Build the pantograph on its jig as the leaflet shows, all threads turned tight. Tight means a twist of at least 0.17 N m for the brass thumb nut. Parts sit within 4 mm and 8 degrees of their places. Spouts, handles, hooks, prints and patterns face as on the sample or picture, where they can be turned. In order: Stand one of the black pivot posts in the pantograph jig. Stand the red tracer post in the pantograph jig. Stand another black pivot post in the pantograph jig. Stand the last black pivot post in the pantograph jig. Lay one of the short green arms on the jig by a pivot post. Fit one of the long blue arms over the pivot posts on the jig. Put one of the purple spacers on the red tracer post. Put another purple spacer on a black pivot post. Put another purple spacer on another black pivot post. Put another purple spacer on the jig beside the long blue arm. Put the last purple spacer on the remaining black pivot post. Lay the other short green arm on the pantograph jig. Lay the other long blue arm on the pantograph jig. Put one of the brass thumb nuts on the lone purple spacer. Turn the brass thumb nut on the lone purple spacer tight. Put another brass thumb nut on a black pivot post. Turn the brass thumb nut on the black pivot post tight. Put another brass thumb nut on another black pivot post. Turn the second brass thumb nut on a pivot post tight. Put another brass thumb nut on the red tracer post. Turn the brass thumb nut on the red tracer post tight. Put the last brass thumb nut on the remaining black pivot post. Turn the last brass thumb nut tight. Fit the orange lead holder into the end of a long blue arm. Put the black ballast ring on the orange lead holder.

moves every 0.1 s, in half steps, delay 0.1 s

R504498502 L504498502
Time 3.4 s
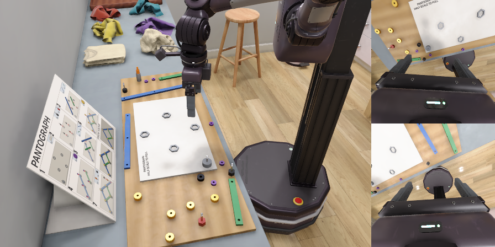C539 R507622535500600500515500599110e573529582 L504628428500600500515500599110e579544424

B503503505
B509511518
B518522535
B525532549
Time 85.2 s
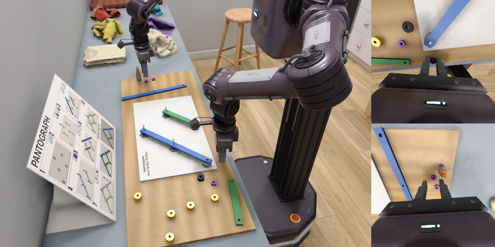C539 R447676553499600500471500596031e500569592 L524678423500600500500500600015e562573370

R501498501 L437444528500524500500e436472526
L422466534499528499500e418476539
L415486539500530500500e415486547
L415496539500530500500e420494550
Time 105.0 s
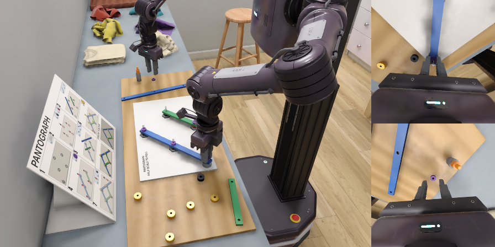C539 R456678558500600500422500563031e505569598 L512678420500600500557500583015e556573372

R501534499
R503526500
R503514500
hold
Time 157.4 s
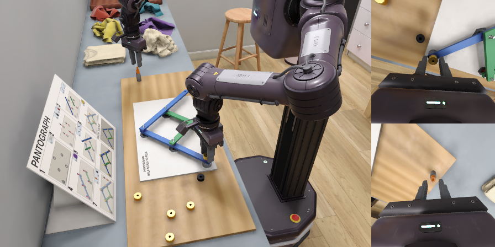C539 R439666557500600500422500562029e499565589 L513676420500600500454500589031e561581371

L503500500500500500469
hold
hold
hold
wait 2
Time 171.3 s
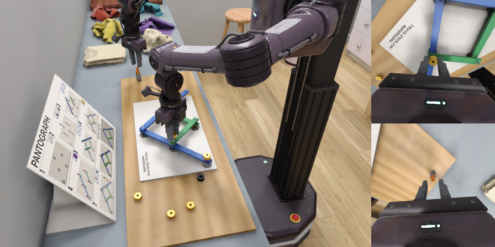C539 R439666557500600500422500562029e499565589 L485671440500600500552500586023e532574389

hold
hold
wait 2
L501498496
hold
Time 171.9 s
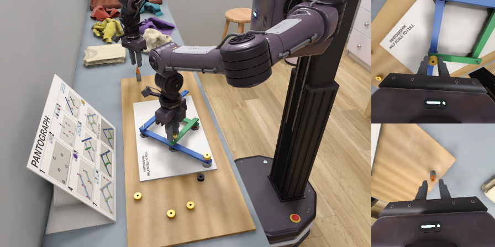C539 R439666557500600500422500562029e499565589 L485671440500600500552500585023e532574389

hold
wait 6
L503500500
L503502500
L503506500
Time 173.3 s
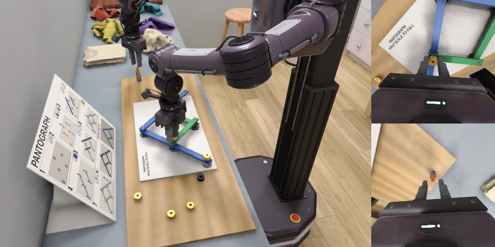C539 R439666557500600500422500562029e499565589 L485672439500600500552500586023e532575389

L503508500
L503498500
hold
hold
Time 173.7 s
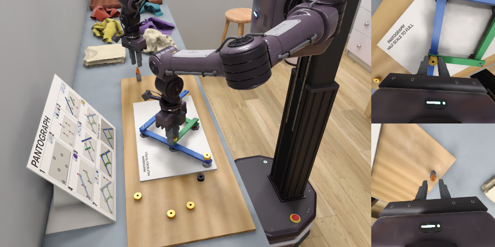C539 R439666557500600500422500562029e499565589 L485674439499600500552500585023e531576389

hold
hold
hold
L501498499500542500500
L501498499499586499500
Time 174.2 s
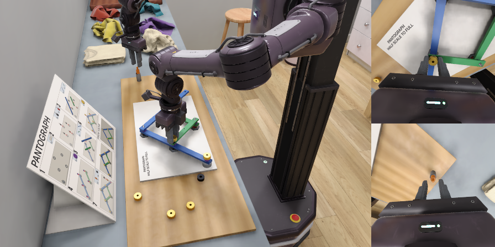C539 R439666557500600500422500562029e499565589 L485674439500600500556500583023e531576389

L501500501500600500500e489480511
L503498500500600500500
L503498500500602500500
L503500500500602500500
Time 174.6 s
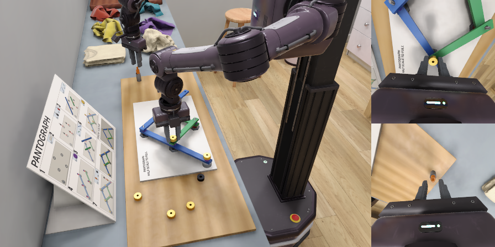C539 R439666557500600500422500562029e499565589 L485674439500600500599500512023e530571391

L503498500500602500500e490480513
L503498500500602500500
L503498500500602500500e491476511
L503498500501602501500
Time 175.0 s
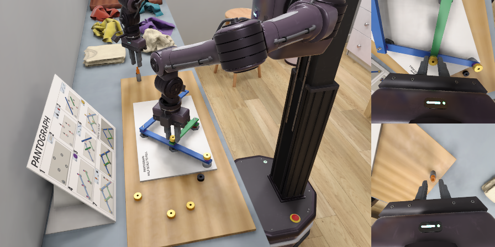C539 R439666557500600500422500562029e499565589 L485674439500600500585500447023e529567392

L503500500500602500500
L503500500500602500500e488474520
L503498500500602500500e496490507
L503498500500602500500
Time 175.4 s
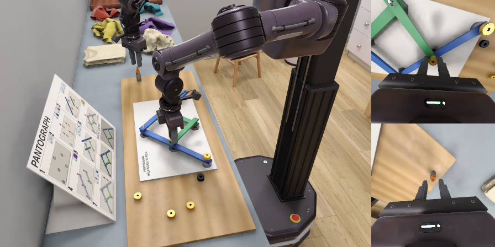C539 R439666557500600500422500562029e499565589 L485674439500600500522500403023e527562395

L501500499501602499500e497502503
L501498499501602499500
L501498499501600501500e499506501
L503498500501600501500
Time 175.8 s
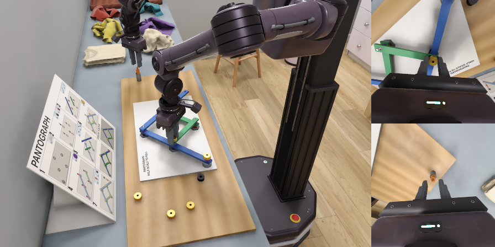C539 R439666557500600500422500562029e499565589 L485674439500600500447500415023e527561395

L501498499500602500500e497506503
L501498499500602500500
L501498499500602500500e497504503
L501498499500602500500
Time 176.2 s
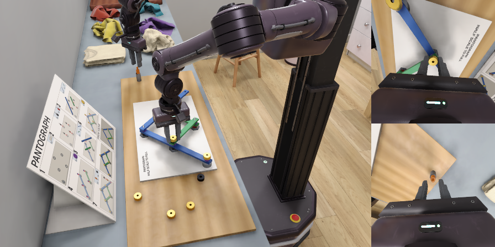C539 R439666557500600500422500562029e499565589 L485674439500600500401500486023e527561395

L501500499501602501500
L501498499501594501500
L503498500500558500500
hold
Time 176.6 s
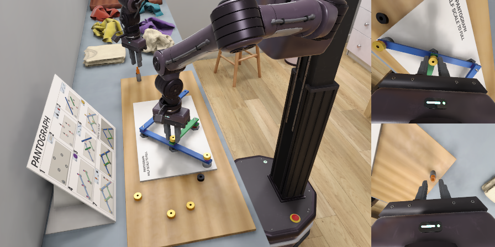C539 R439666557500600500422500562029e499565589 L485674439500600500411500545023e527558396

L503498500500504500500
hold
hold
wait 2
L501500499500500500510
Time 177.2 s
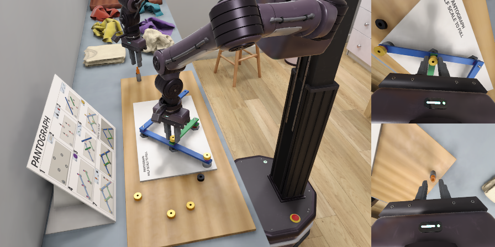C539 R439666557500600500422500562029e499565589 L485674439500600500413500549023e526558397

L501500499500500500508
hold
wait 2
L503498500
L503498500500476500500
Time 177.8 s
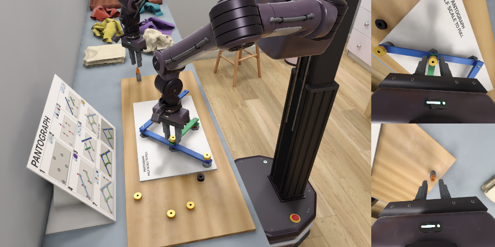C539 R439666557500600500422500562029e499565589 L485674439500600500413500549031e526558397

L503498500500434500500
L501498499500406500500
L501498499500400500500
L504500499500398500500
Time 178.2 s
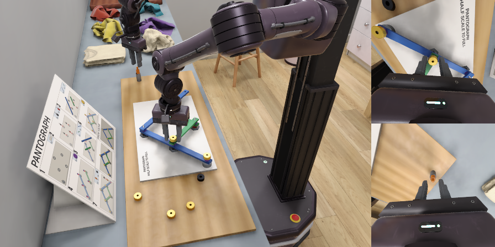C539 R439666557500600500422500562029e499565589 L485674439500600500400500508031e527561395

L504500499500398500500
L503498500500398500500
L500498500499398501500
Re496502493 L501498499499398501500e501518496
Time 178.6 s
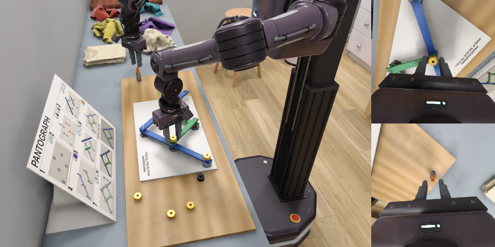C539 R439666557500600500422500562029e499565589 L485674439501600500423501436031e529567392

L503498500500398500500
L503500500500398500500
L501500499500396500500
L503498500500398500500
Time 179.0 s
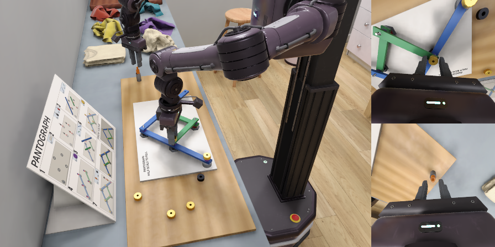C539 R439666557500600500422500562029e499565589 L485674439500600500491500400031e530572390

L503498500500398500500e500514500
L503498500500398500500
L503498500500398500500
L503498500500398500500
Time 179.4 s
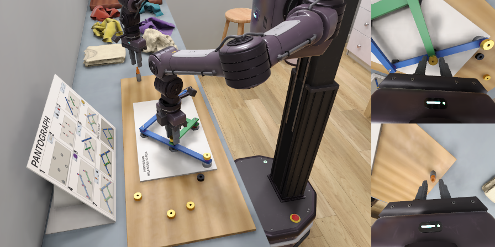C539 R439666557500600500422500562029e499565589 L485673439500600500571500430031e532577389

L501500499499398501500
L501500499500398500500e496500504
L503498500500396500500
L503496500500398500500e499506504
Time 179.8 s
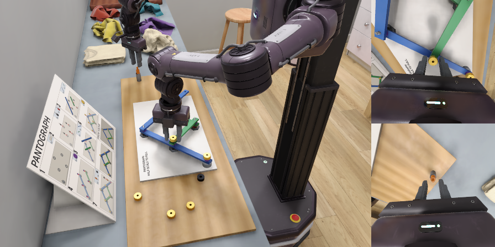C539 R439666557500600500422500562029e499565589 L485674439500600500600500501031e532579389

L503500500500398500500e494494506
L501500499500398500500
L503498500500398500500e497504503
L501498499500396500500e496494504
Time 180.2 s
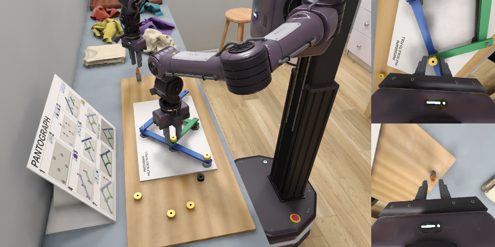C539 R439666557500600500422500562029e499565589 L485674439500600500577500564031e532579389

L501498499500398500500
L503498500500398500500
L503500500500398500500
L504500499500420500500e500512503
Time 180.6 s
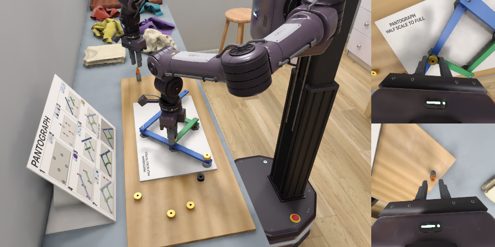C539 R439666557500600500422500562029e499565589 L485673439500600500509500600031e532580389

L501498499500462500500
hold
hold
L503498500500502500469
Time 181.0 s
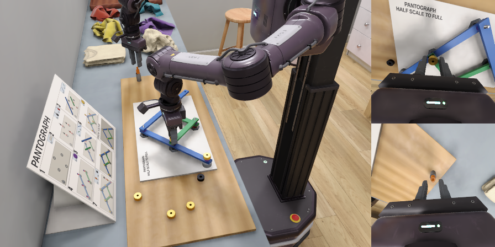C539 R439666557500600500422500562029e499565589 L485673439500600500473500596031e533581389

hold
hold
hold
hold
L503500500
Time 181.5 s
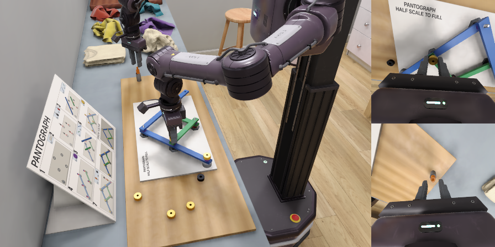C539 R439666557500600500422500562029e499565589 L485673439501600500473500596023e533581389

L503500500500522500500
L503500500500564500500e491478506
L503500500500594500500e486462508
L503500500500602500500
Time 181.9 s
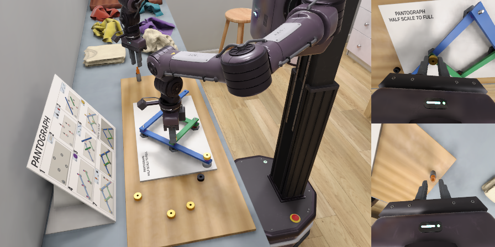C539 R439666557500600500422500562029e499564589 L485673439500600500505500600023e532579389

L503500500500602500500
Re494500491 L501500499500602500500e491480508
L501500499500602500500
L501500499500602500500
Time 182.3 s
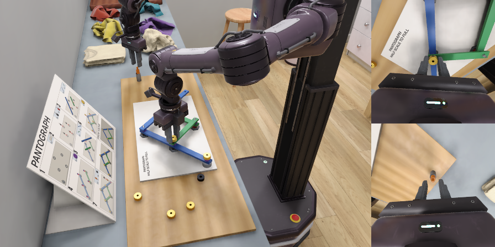C539 R439666557500600500422500562029e499565589 L485673439500600500574500567023e531574390

L503500500501602501500
L503500500501602501500
L503500500500604500500
L503500500500604500500
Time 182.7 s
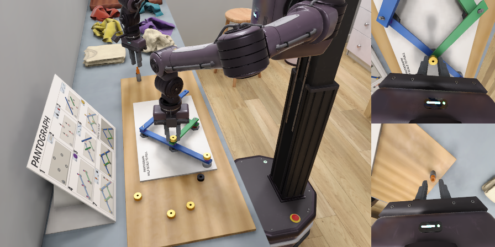C539 R439666557500600500422500562029e499565589 L485673439500600500600500495023e530570391

L503500500500602500500e491478511
L503500500501602501500
L503500500501602501500
L501500501500602500500e488478517
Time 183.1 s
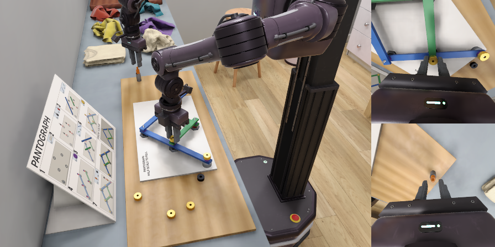C539 R439666557500600500422500562029e499565589 L485673439500600500567500426023e529565392

L501500501500602500500
L501500501501602499500e494490508
L503500500501602499500e497506503
L503500500501602501500
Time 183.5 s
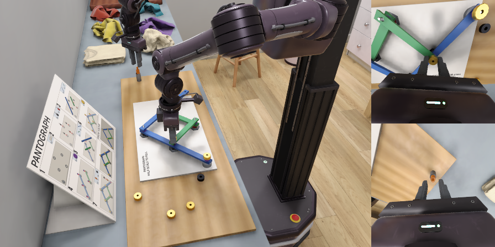C539 R439666557500600500422500562029e499565589 L485673439500600499495499400023e527561395

L503500500501602501500e499504501
L503500500501604499500
L503500500501604499500e497506503
L503500500500602500500
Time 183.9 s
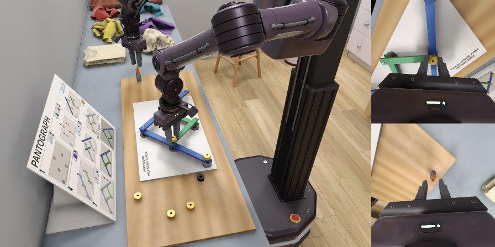C539 R439666557500600500422500562029e499565589 L485673439500600500425500433023e527560395

L503500500500602500500e497506503
L503500500501602499500
L503500500501602499500e499510499
L503500500500602500500
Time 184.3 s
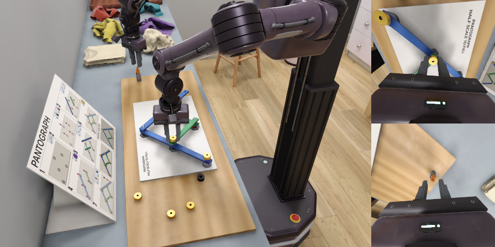C539 R439666557500600500422500562029e499565589 L485673439500600500400500505023e527560395

L503500500500578500500
L503500500500538500500
hold
hold
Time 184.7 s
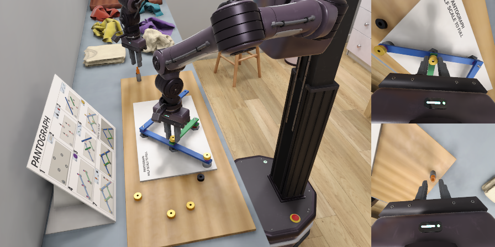C539 R439666557500600500422500562029e499565589 L485673439500600500413500549023e527559396

L503500500501500499510
L503500500501500499508
hold
hold
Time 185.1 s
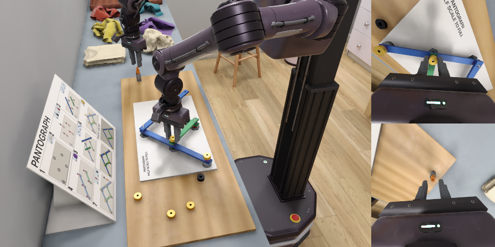C539 R439666557500600500422500562029e499565589 L485673439500600500413500549030e527560396

hold
hold
L501498499500492500500
L501498499499456501500
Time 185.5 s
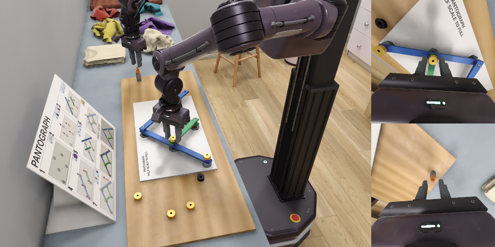C539 R439666557500600500422500562029e499565589 L485674439500600500413500548031e527560396

L501498499499418501500
L501498499500402500500
L501500499500398500500
L503500500500398500500
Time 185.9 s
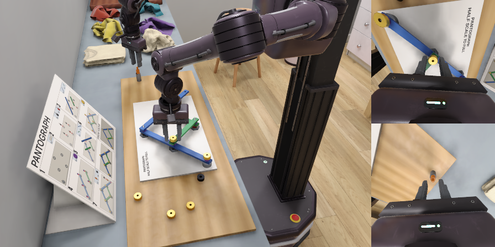C539 R439666557500600500422500562029e499565589 L485673439500600500401500489031e528564394

L503498500500398500500
L501498499500398500500e503518494
L503500497499398501500
L503498500499396501500
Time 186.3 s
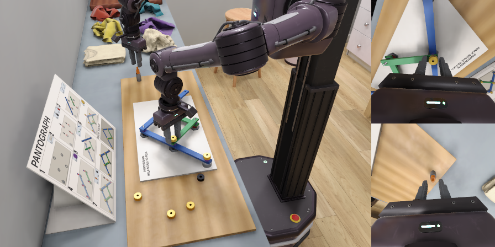C539 R439666557500600500422500562029e499565589 L485673439500600500437500422031e529569391

L503500500500396500500
L501500499501398501500
L503498500500398500500
L503498500500398500500e499514501
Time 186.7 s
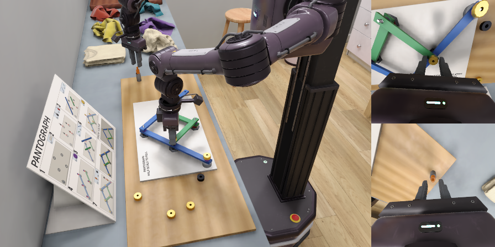C539 R439666557500600500422500562029e499565589 L485674439500600500511500401031e531574390

L503500500500398500500
L501498499500398500500
L503498500500398500500
L504500499500398500500e500512503
